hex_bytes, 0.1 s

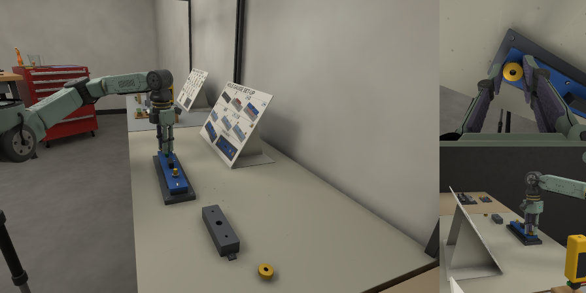R -202 342 844, 0 100 0, 75 0 -66, 28. Camera 1206, 1 37 93, 100 -2 0

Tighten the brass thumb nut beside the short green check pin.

800800800800801AA7D84
